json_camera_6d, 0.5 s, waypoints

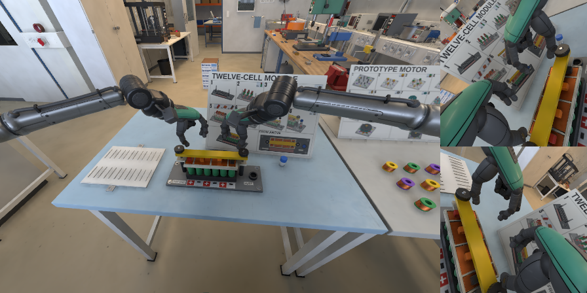R 45 -19 505, -2 70 71, -57 -59 57, 48, tips 17 20 124, 24 83 125, 6 83 125, -10 40 66, -21 39 59. L -86 -26 517, 6 71 70, -72 51 -46, 50, tips 17 -18 124, 24 -83 125, 6 -83 125, -10 -40 66, -21 -39 60. Base. Head 6 35. Camera 451, -1 -74 -67
{"right": {"position": [0.045, -0.019, 0.505], "rotation": [-0.822, 0.398, -0.408, -0.570, -0.594, 0.568], "gripper": 0.048, "thumb": [0.017, 0.020, 0.124], "index": [0.024, 0.083, 0.125], "middle": [0.006, 0.083, 0.125], "ring": [-0.010, 0.040, 0.066], "little": [-0.021, 0.039, 0.059]}, "left": {"position": [-0.086, -0.026, 0.517], "rotation": [0.689, 0.479, -0.543, -0.722, 0.513, -0.464], "gripper": 0.050, "thumb": [0.017, -0.018, 0.124], "index": [0.024, -0.083, 0.125], "middle": [0.006, -0.083, 0.125], "ring": [-0.010, -0.040, 0.066], "little": [-0.021, -0.039, 0.060]}, "base": [0.000, 0.000, 0.000], "head": [0.102, 0.604]}

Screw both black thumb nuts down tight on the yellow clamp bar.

{"right": {"position": [0.064, -0.008, 0.494], "rotation": [-0.821, 0.399, -0.407, -0.570, -0.594, 0.568], "gripper": 0.061, "thumb": [0.013, 0.007, 0.124], "index": [0.024, 0.083, 0.125], "middle": [0.006, 0.084, 0.125], "ring": [-0.010, 0.040, 0.066], "little": [-0.021, 0.040, 0.058]}, "left": {"position": [-0.123, -0.022, 0.513], "rotation": [0.690, 0.479, -0.543, -0.722, 0.515, -0.463], "gripper": 0.058, "thumb": [0.015, -0.011, 0.125], "index": [0.024, -0.083, 0.125], "middle": [0.006, -0.083, 0.125], "ring": [-0.010, -0.040, 0.065], "little": [-0.021, -0.039, 0.060]}, "base": [0.000, 0.000, 0.000], "head": [0.103, 0.602]}
